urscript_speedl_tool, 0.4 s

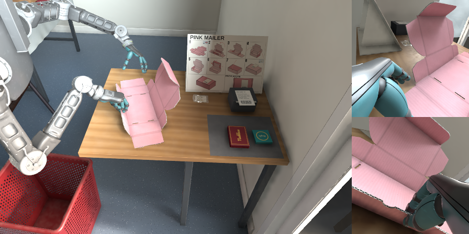R -238 808 873, 21 98 2, 97 -21 11, 0, tips 15 41 125, 21 52 126, 8 54 125, -10 43 55. L -218 797 1198, -13 77 -63, -98 -1 20, 96, tips 15 12 123, 21 -104 125, 4 -106 125, -12 -106 121. Base. Camera 861, 2 70 72, 100 -2 0

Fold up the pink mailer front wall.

speedl(in_tool([0.020, -0.009, -0.002, -0.02, -0.02, 0.13]), a=5) # right
rq_move(255) # right
set_thumb([0.000, 0.000, 0.000]) # right
set_index([0.000, 0.000, 0.000]) # right
set_middle([0.000, 0.000, 0.000]) # right
set_ring([0.000, 0.000, 0.000]) # right
speedl(in_tool([-0.017, -0.026, -0.015, -0.08, 0.01, 0.08]), a=5) # left
rq_move(1) # left
set_thumb([0.000, 0.000, 0.000]) # left
set_index([0.000, 0.000, 0.000]) # left
set_middle([0.000, 0.000, 0.000]) # left
set_ring([0.000, 0.000, 0.000]) # left
set_base([0.000, 0.000, 0.000])
